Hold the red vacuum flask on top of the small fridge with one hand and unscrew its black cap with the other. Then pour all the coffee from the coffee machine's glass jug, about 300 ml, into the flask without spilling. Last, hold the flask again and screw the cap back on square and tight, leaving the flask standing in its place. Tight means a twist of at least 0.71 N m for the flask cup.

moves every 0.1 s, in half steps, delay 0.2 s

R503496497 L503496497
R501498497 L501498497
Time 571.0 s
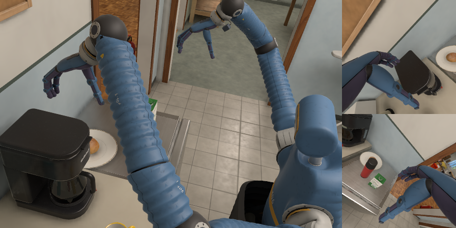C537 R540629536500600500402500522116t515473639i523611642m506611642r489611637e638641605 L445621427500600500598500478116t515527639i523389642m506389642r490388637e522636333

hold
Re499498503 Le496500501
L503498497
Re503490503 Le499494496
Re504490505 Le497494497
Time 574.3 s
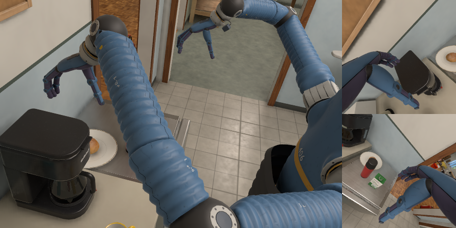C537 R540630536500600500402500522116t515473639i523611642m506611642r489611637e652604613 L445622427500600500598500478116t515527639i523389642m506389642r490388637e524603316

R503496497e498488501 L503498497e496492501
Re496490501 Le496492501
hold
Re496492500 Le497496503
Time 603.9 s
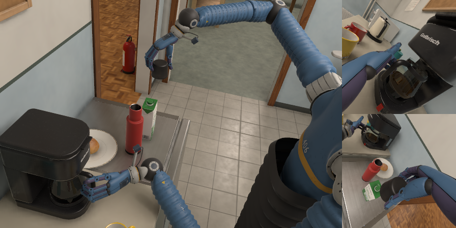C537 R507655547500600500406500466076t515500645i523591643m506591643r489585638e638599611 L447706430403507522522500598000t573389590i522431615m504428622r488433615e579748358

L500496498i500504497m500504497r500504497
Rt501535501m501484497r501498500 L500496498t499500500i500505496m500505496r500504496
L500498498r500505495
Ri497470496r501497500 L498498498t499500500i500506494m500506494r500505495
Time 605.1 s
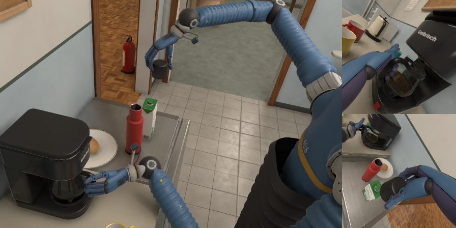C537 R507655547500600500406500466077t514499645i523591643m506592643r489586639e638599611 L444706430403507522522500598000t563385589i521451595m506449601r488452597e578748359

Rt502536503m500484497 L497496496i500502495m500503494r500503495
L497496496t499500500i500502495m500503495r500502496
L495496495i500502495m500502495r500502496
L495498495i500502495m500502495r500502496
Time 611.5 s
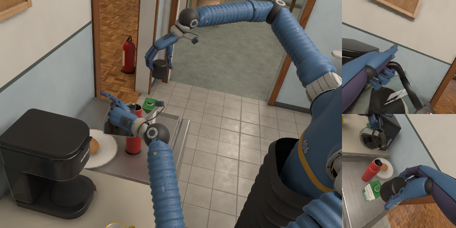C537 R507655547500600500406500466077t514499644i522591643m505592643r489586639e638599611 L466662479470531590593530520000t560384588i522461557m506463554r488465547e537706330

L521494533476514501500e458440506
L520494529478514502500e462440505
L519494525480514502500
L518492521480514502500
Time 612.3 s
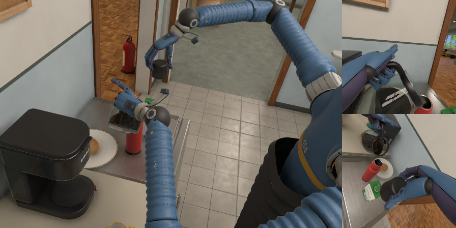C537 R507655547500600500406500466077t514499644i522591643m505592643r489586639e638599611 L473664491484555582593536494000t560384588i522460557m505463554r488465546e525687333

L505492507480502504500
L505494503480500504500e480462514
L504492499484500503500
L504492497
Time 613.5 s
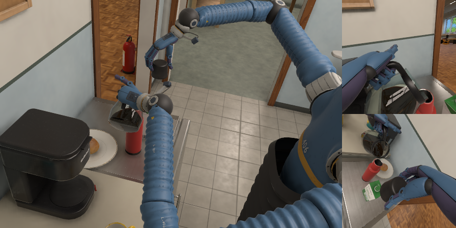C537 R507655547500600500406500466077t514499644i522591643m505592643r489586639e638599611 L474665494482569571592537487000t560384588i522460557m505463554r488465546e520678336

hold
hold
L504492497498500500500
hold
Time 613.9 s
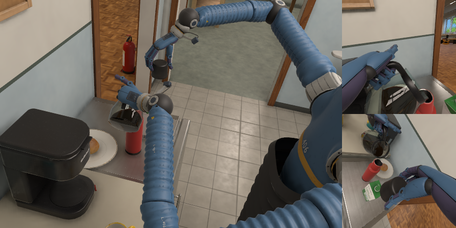C537 R507655547500600500406500466077t514499644i522591643m505592643r489586639e638599611 L474665494482569571592537487000t560384588i522460557m505463554r488465546e520678336

hold
L501494496
hold
hold
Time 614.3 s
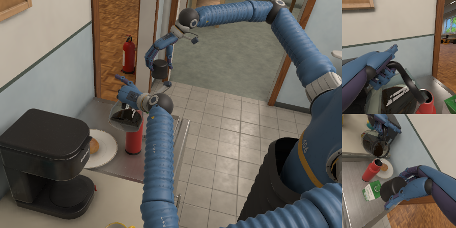C537 R507655547500600500406500466077t514499644i522591643m505592643r489586639e638599611 L474665494482569570592537487000t560384588i522460557m505463554r488465546e520678337

hold
hold
L503492495494500501500
L506492497490500500500
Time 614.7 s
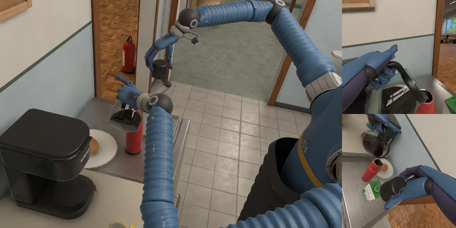C537 R507655547500600500406500466077t514499644i522591643m505592643r489586639e638599611 L474665494482569570592537487000t560384588i522460557m505463554r488465546e520678336

L506492499485500499500
L508492498484502499500
L507492497482502499500e484460511
L507490495480502500500e483458509
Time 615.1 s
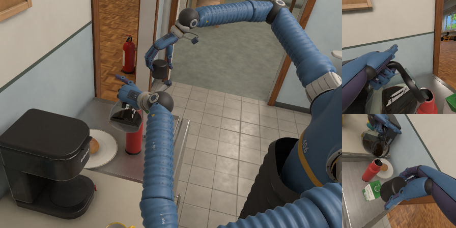C537 R507655547500600500406500466077t514499644i522591643m505592643r489586639e638599611 L475665494482574565592536483000t560384588i522460557m505463554r488465546e518674338

L505490495480502500500e485460515
L506490497482500501500e486464521
L504490499482500501500
L504490499484500503500
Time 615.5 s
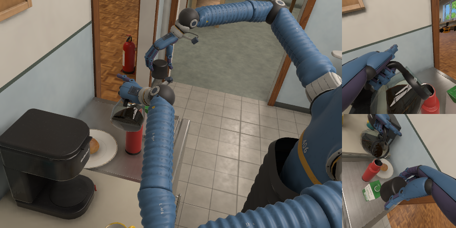C537 R507655547500600500406500466077t514499644i522591643m505592643r489586639e638599611 L476665493483582555591534478000t560384588i522460557m505463554r488465546e515666340

L504492499486500503500
L504490499486500503500
L502488500486500503500
L504490499486500503500
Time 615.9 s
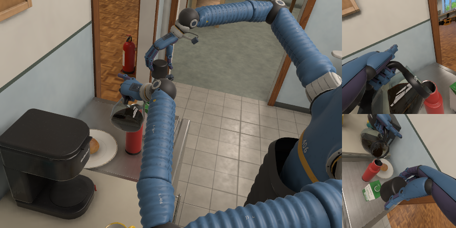C537 R507655547500600500406500466077t514499644i522591643m505592643r489586639e638599611 L476665493481586548591534475000t560384588i522460557m505463554r488465547e513661343

L504490499488500502500
L502492498490500502500
hold
hold
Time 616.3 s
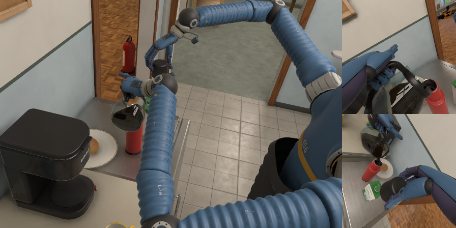C537 R507655547500600500406500466077t514499644i522591643m505592643r489586639e638599611 L476665494479589541590533473000t560384588i522460557m505463554r488465547e512658345

hold
hold
L504492497
hold
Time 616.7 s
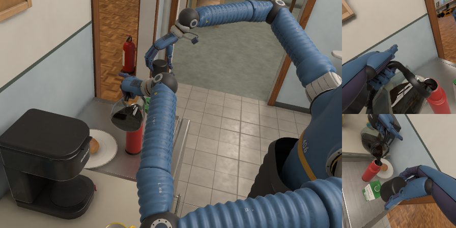C537 R507655547500600500406500466077t514499644i522591643m505592643r489586639e638599611 L476665494479590539590533472000t560384588i522460557m505463554r488465547e512658345

hold
hold
hold
hold
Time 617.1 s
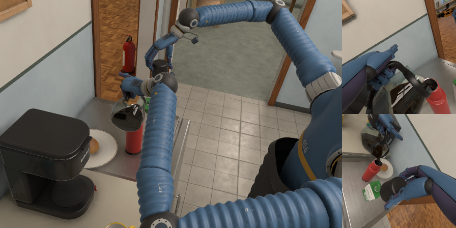C537 R507655547500600500406500466077t514499644i522591643m505592643r489586639e638599611 L476665494479590539590533472000t560384588i522460557m505463554r488465547e512658345

hold
hold
hold
hold
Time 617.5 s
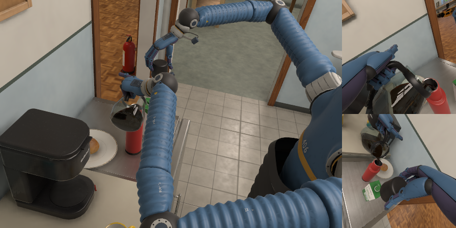C537 R507655547500600500406500466077t514499644i522591643m505592643r489586639e638599611 L476665494479589539590533472000t560384588i522460557m505463554r488465547e512658345

hold
hold
hold
hold
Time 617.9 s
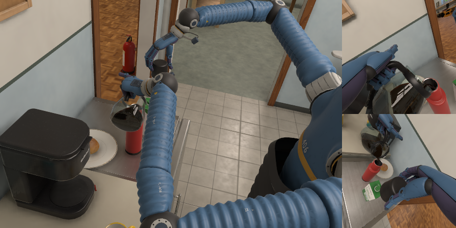C537 R507655547500600500406500466077t514499644i522591643m505592643r489586639e638599611 L476665494479589539590533472000t560384588i522460557m505463554r488465547e512658345

L504492497496500499500
L504490499494500499500
L504488501490500502500
L504488501488502502500
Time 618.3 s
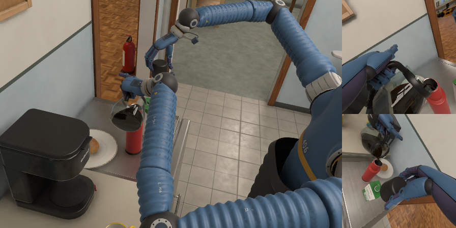C537 R507655547500600500406500466077t514499644i522591643m505592643r489586639e638599611 L476665494480590538590533472000t560384588i522460557m505463554r488465547e512657346

L504488501488504502500
L504490501488502502500
L504490501488502502500
L504490501488502502500e494474520
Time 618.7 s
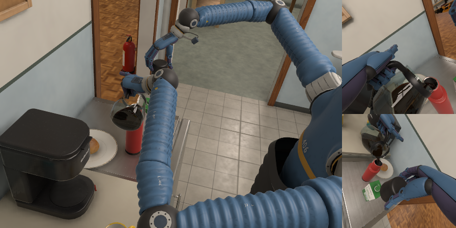C537 R507655547500600500406500466077t514499644i522591643m505592643r489586639e638599611 L476664495478592531589532468000t560384588i522460557m505463554r488465547e511654349

L504490501488500502500
Rt502536502i499469495m500484498 L504488501488500502500
L504490501488500502500
L504490501488500502500
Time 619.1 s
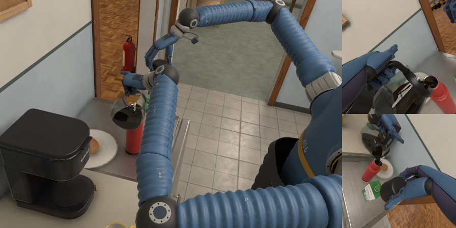C537 R507655547500600500406500466077t514499644i523591643m505592643r489586639e638599611 L476664495477594525588531465000t560384588i522460557m505463554r488465547e510649352

L504490501488500500500
L502490502488500500500
L502490502488500502500
L505490503488500502500
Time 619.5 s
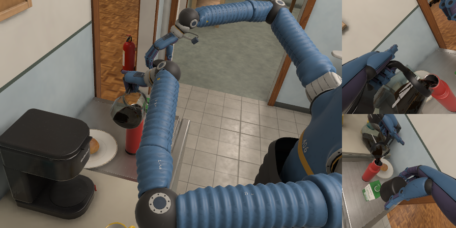C537 R507655547500600500406500466077t514499644i524591643m506592644r489586639e638599611 L476663496476596517588529462000t560384588i522460557m505463554r488465547e509646355

L505490503488500502500
L504490501488500502500
L504490501488500502500
L505490503488500502500
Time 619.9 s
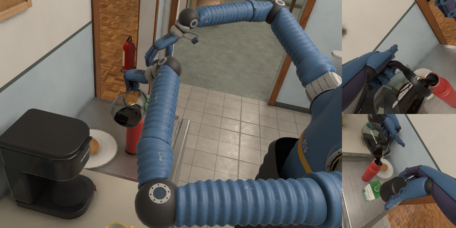C537 R507655547500600500406500466077t514499644i524591643m506592644r489586639e638599611 L477663496475596511588528460000t560384588i522460557m505463554r488465547e509643359

L505490505490500502500
L503490506490500502500
Rt503536502i497470495r500496499 L503490504488500502500
L505490503488500502500
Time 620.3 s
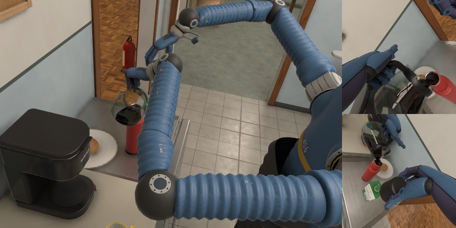C537 R507655547500600500406500466077t514499644i524591643m506592644r489586639e638599611 L477662497473596504587526459000t560384588i522460557m505463554r488465547e508640363

L505490505488500502500
L505490505488500502500e499480527
L505490505488500502500e499480529
L505490505488500502500e501484526
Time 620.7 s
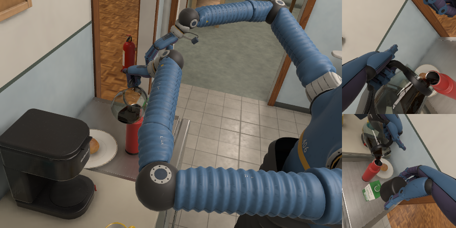C537 R507655547500600500406500466077t515499644i523591643m505592644r489585638e638599611 L477662499471596497587524457000t560384588i522461557m505463554r488465547e508636367

Re494504499 L505492505490500502500e501488526
L503490506490500502500e501486524
Re496512499 L505500503488500502500e501494528
L503486507489500504500
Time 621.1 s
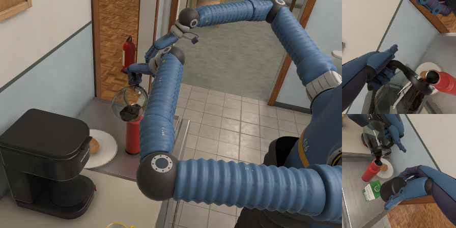C537 R507655547500600500406500466077t515499644i523591643m505592644r489585638e638599611 L477660500470595490586523455000t560384588i522461557m505463554r488465547e508633371

L505494507488500502500
L503488507490500502500
L505490505490500502500
L507494505488500502500
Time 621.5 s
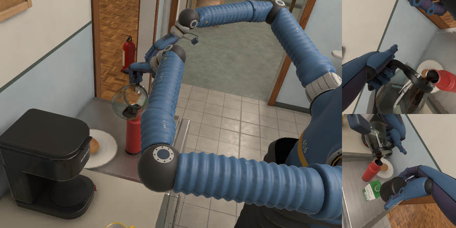C537 R507655547500600500406500466077t515499644i523591643m505592644r489585638e638599611 L478660502468593483586520453000t560384588i522461557m505463554r488465547e508630376

L505494507488500502500
L503492507490500502500
L503492507490500502500
L505492507490500502500
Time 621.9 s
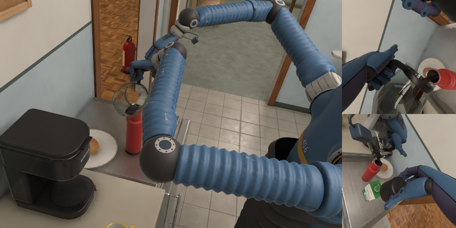C537 R507655547500600500406500466077t515499644i523591643m505592644r489585638e638599611 L478660503467591476586518452000t560384588i522461557m505463554r488465547e509627380

Rt501536502r501497500 L505494505490500502500
L505494503490500502500
L505494503490500502500
L503494504e504488520
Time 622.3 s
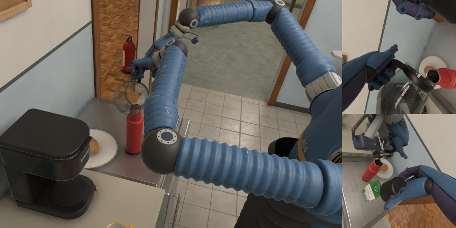C537 R507655547500600500406500466077t515499645i523591643m505592644r489586638e638599611 L478660505466589470585516451000t560384588i522461557m505463554r488465547e509625385

L502494502
L502492498498500500500
L504494497
hold
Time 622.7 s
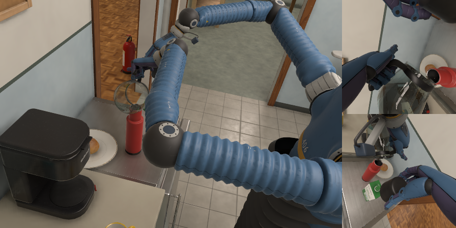C537 R507655547500600500406500466077t514499645i523591643m505592644r489586639e638599611 L479660505465588467585515450000t560384588i522461557m505463554r488465547e510623386

hold
hold
hold
hold
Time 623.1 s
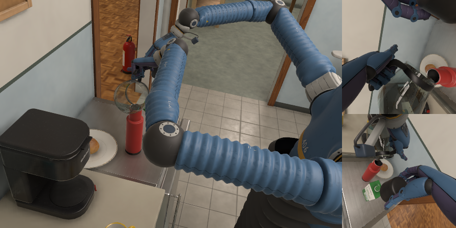C537 R507655547500600500406500466077t514500645i523591643m505592644r489586639e638599611 L479660505465587466585515450000t560384588i522461557m505463554r488465547e510623387

hold
hold
hold
hold
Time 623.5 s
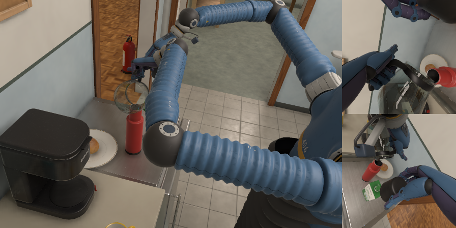C537 R507655547500600500406500466077t514500645i523591643m505592644r489586639e638599611 L479660505465587466585515450000t560384588i522461557m505463554r488465547e510623387

hold
hold
hold
hold
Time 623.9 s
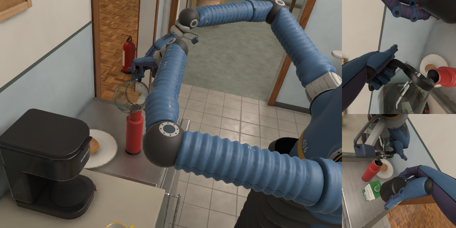C537 R507655547500600500406500466077t514500645i523591643m505592644r489586639e638599611 L479660505465587466585515450000t560384588i522461557m505463554r488465547e510623387

hold
hold
hold
hold
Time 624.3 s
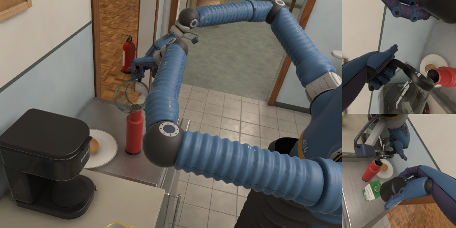C537 R507655547500600500406500466077t514500645i523591643m505592644r489586639e638599611 L479660505465587466585515450000t560384588i522461557m505463554r488465547e510623387

hold
hold
hold
hold
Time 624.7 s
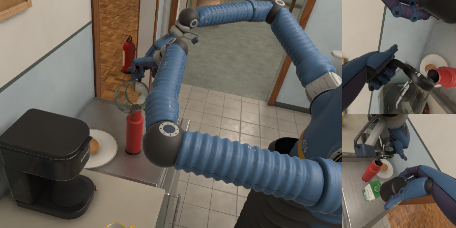C537 R507655547500600500406500466077t514500645i523591643m505592644r489586639e638599611 L479660505465587466585515450000t560384588i522461557m505463554r488465547e510623387

hold
hold
hold
hold
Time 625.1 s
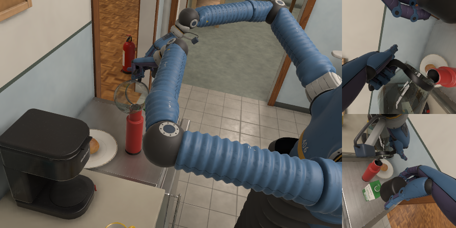C537 R507655547500600500406500466077t514500645i523591643m505592644r489586639e638599611 L479660505465587466585515450000t560384588i522461557m505463554r488465547e510623387

hold
hold
hold
hold
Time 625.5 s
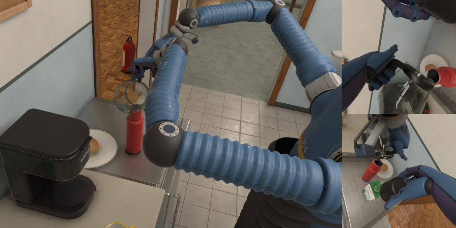C537 R507655547500600500406500466077t514500645i523591643m505592644r489586639e638599611 L479660505465587466585515450000t560384588i522461557m505463554r488465547e510623387

L501492482512500500500
L498490466526498497500
L495490450537496493500
L494490446543498492500
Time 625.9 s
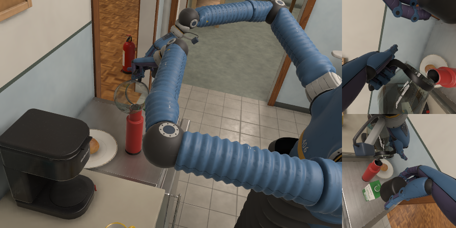C537 R507655547500600500406500466077t514500645i523591643m505592644r489586639e638599611 L478659504465589471585517451000t560384588i522461557m505463554r488465547e509626380

L494490446545498491500e498558407
L495490452547498491500e504560414
L494488456547498491500e509564417
L494488456545500491500e514568414
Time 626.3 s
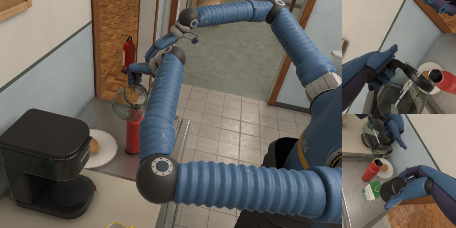C537 R507655547500600500406500466077t514500645i523591643m505592644r489586639e638599611 L477659495471596500588526460000t560384588i522461557m505463554r488465547e508638360

L494490456545500489500e518570415
L493490454547500489500e523568418
L493494454547500489500e528572421
L493492452547500491500e532572425
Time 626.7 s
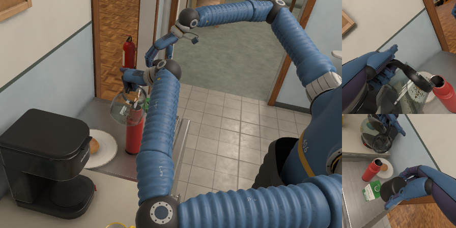C537 R507655547500600500406500466077t514500645i523591643m505592644r489586639e638599611 L476657488478592532590532470000t560384588i523461557m505463554r488465547e512652341

L493492454547500491500e537574428
L493496454547500491500e541576435
L493496454547500489500e544576441
L495498454547500491500e549578446
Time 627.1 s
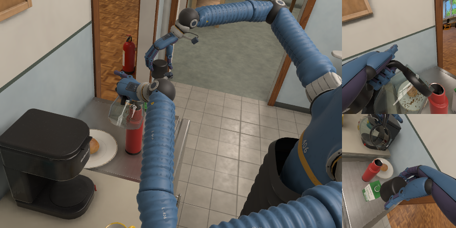C537 R507655547500600500406500466077t514500645i523591643m505592644r489586639e638599611 L474656480485574565593534483000t560384588i523460557m505463554r488465546e519667325

L497500452546496493500e552584453
L502504449542488496500e556594465
L512510445535474500500e558602483
L522512445527464503500e559604499
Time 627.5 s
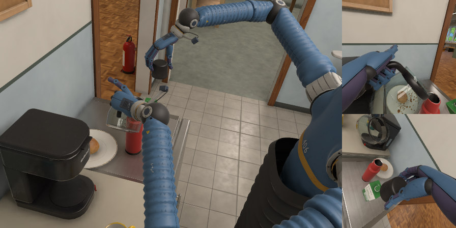C537 R507655547500600500406500466077t514500645i523591643m505592644r489586639e638599611 L473655472487553583595532494000t560384588i523460557m505463554r488465546e530684315

L526512444522458506500e558602513
L526514446518454507500e555598520
L526514446517454505500e550588529
L527514448517454505500e550582535
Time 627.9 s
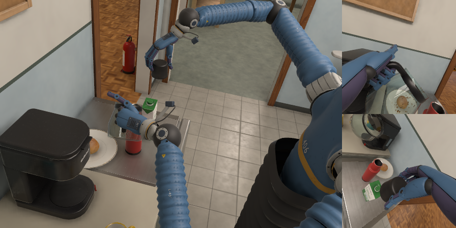C537 R507655547500600500406500466077t514500645i523591643m505592644r489586639e638599611 L475657461464536586591532525000t560384588i522461557m505463554r488465546e543705315

L525514448518454507500e548578540
L525514448518454507500e545572544
L525514448517452505500e540566549
L525514448517452505500e539560554
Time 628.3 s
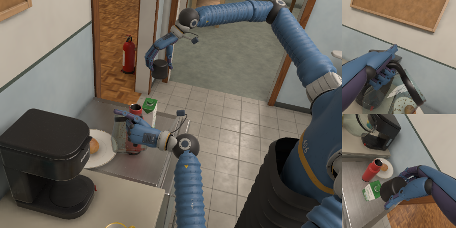C537 R507655547500600500406500466077t514500645i523591643m505592644r489586639e638599611 L478660449437524574577530556000t560384588i522461557m506463554r488465546e553720321

L517518450517454505500e536554552
L509524449517454505500e534550550
L498532449517452505500e532544551
L490540449517452505500e530540549
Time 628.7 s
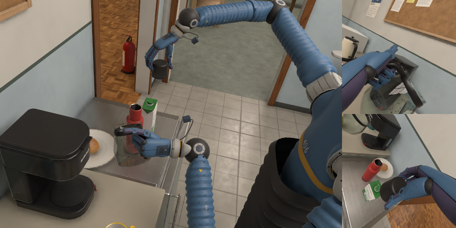C537 R507655547500600500406500466077t514500645i523591643m505592644r489586639e638599611 L481665435414512549550523583000t560384588i522461557m506463554r488465546e562732330

L484542450517454505500e528534550
L482544450519454504500e539546566
L480542451520454506500e556558593
L480542451517454505500e565560608
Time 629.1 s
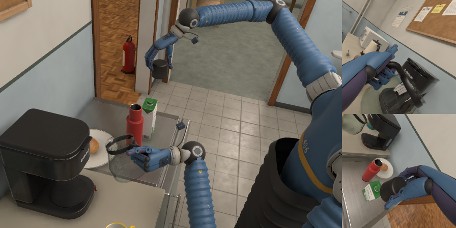C537 R507655547500600500406500466077t514500645i523591643m505592644r489586639e638599611 L478672425403505524524514596000t560384588i522461557m506463554r488465546e570740339

L484538456515460503500e546538589
L487528466513466504500e518516560
L492514479509480502500e500504533
L498504490e497500517
